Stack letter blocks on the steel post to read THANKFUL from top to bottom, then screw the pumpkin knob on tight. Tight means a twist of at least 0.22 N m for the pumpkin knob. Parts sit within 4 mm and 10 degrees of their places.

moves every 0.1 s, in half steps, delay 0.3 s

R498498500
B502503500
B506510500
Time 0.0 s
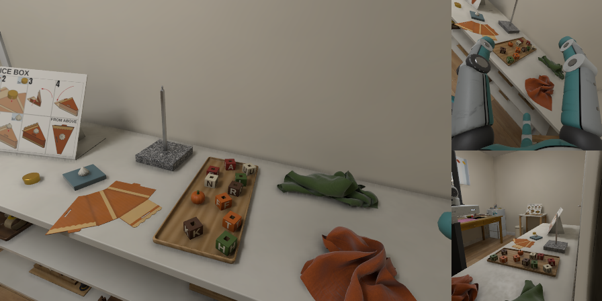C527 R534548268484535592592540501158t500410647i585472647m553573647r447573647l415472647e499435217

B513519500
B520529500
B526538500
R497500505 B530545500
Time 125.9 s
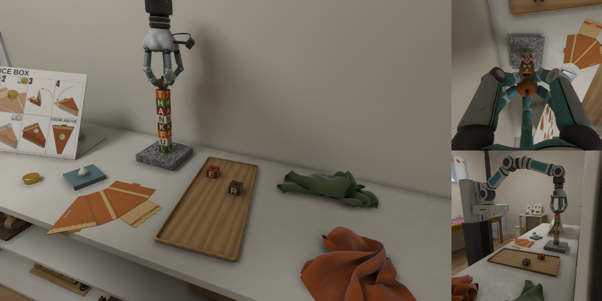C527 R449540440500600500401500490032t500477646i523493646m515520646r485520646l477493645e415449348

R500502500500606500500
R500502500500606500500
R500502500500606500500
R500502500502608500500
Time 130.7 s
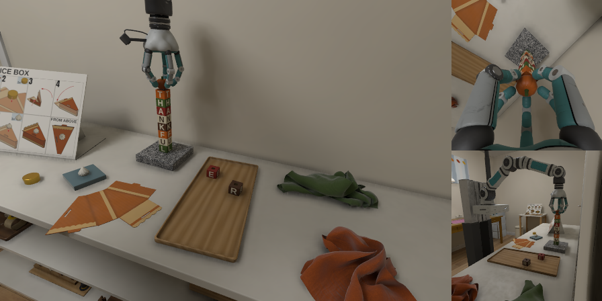C527 R449541440500600500538500593043t500470646i528491647m517524646r483524647l472491646e415449348

R502498498500394500500
R500498498500394500500
R499498496500394500500
R499498496500394500500
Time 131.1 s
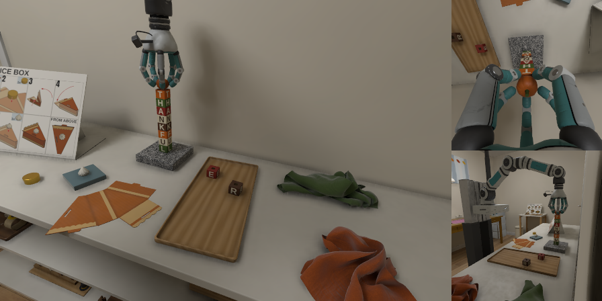C527 R449541440500600500461500592043t500470646i528491647m517524646r483524647l472491646e415449348

R502498498500394500500
R502498498500394500500
R500498498500394500500
R500498498500394500500
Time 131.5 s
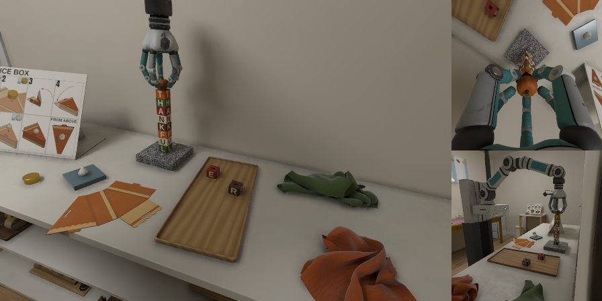C527 R449541440500600500407500537043t500470646i528491647m517524646r483524647l472491646e415449348

R500498498500394500500t500501500i499501500m500499500r501499500
R502498498500394500500t500505500i495502500m498496500r503496500l504501500
R502498498500400500500
R502498498500438500500t500505500i495501500m497497500r503496500
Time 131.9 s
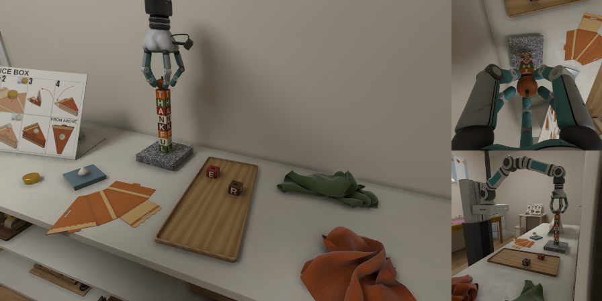C527 R449541440500600500408500460043t500470646i528491647m517524646r483524647l472491646e415450348

R499498496502478500500t500505500i495501500m497497500r502498500l504501500
Rt500505500i495501500m499499500r500500499l504501501
R502498498500500500500t500499500i499500500m501500500
Rt500503498i495502497m497496498r504496498l503501498
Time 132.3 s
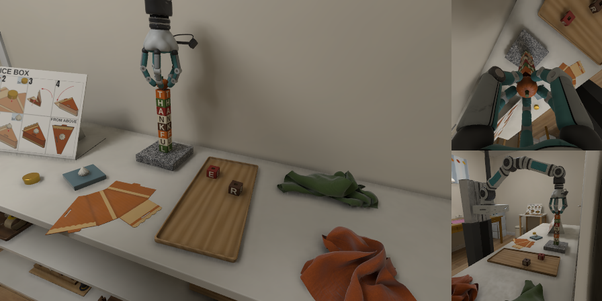C527 R449541440500600500445500417035t500475647i524492647m515521647r485521647l475492646e415449348

Rt500508496i489504494m493490495r508489495l510503495
R500498498500508500500t500510495i486504493m491488493r509487494l512504493
R500498498500544500500
R500498498500584500500t500509496r508489494
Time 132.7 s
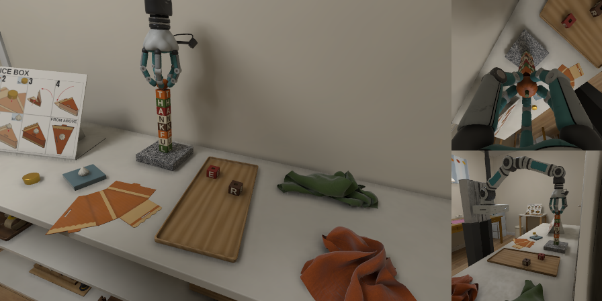C527 R449541440500600500445500417034t500476647i523493647m515520647r485521646l477493647e415449348

R502498498502602500500
R502498498502606500500t500511495i485506492m490488493r509487493l514504493
R500498498500608500500t500512495i483506491m489486492r510485492l515505492
R500498498500608500500t500513494i482507490m488486491r510484491l516505491
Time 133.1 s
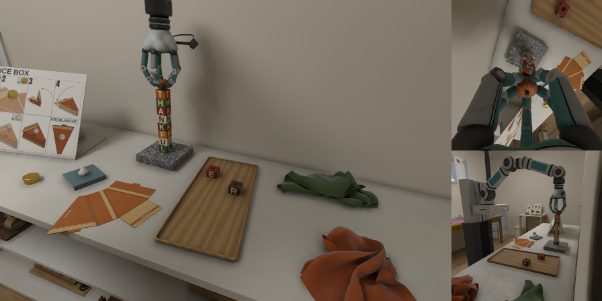C527 R449541440500600499416500446031t500477646i522492646m514519646r486520646l477493646e415449348

R500498498502606500500
R500498498502606500500
R500498500500608502500
R502498500500608502500
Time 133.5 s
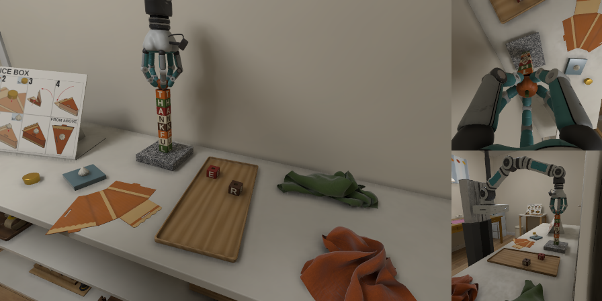C527 R449541440500600500402501522031t500477646i522493646m514519646r486519646l478493646e415449348

R502498500500606500500
R502498500500606500500
R502498500500608500500
R502498500502608500500
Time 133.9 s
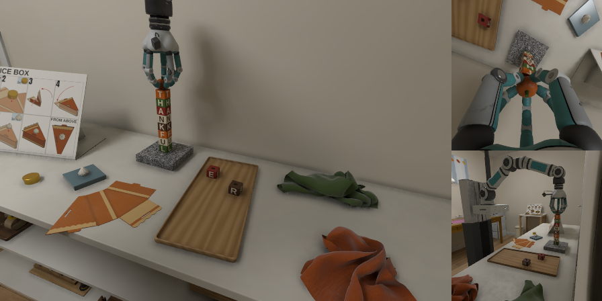C527 R449541440500600500447500585031t500477646i522493646m514519646r486519646l478493646e415450348

R502498500502606498500
R502498500500606500500
R502498500500608500500
R502498500500608500500
